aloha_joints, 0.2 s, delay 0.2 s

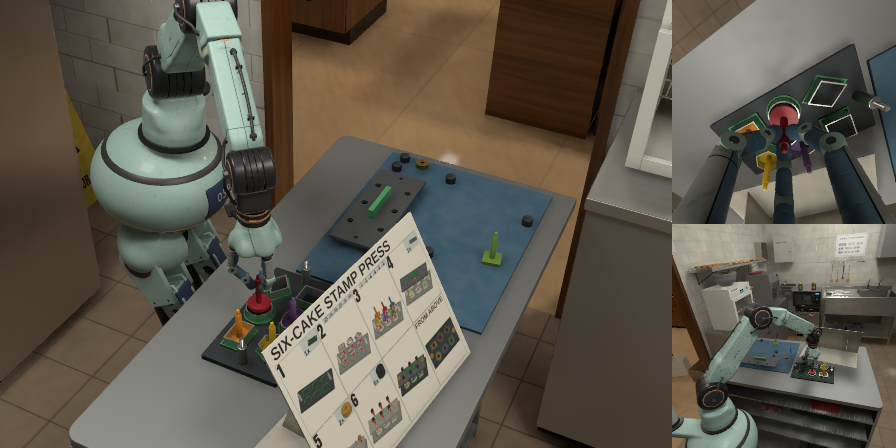R joints 51 36 86 6 55 -77, 352 -440 96, 1 0 -100, 93 37 1, 6, tips 0 -11 146, 10 5 147, -10 6 146. Torso joints 303. Base. Camera 859 -1611 1211, -23 76 -61, 95 30 2
[0.895, 0.626, 1.494, 0.112, 0.957, -1.340, 0.04, 0.000, -0.011, 0.146, 0.010, 0.005, 0.147, -0.010, 0.006, 0.146, 0.303, 0.000, 0.000, 0.000]

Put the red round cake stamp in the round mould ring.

[0.894, 0.639, 1.504, 0.113, 0.933, -1.341, 0.00, 0.000, 0.000, 0.140, -0.007, -0.003, 0.136, 0.007, -0.003, 0.136, 0.303, 0.000, 0.000, 0.000]
